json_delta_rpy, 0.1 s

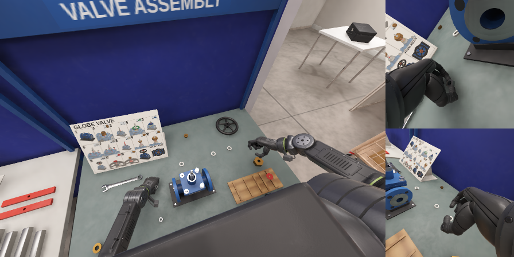R 332 -390 202, -1 40 -92, 93 33 14, 12, tips 14 22 90, 14 57 92, 5 37 62, -8 34 56, -18 33 50. L 382 97 -1, 0 0 -100, -86 51 0, 6, tips 15 -25 90, 15 -51 91, 5 -37 55, -8 -34 49, -18 -34 45. Base. Head -18 53. Camera 122 -25 803, 57 -19 -80, -31 -95 0

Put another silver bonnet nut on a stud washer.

{"left": {"position": {"x": 0.5, "y": -0.4, "z": 16.0}, "grip": 0.00}}
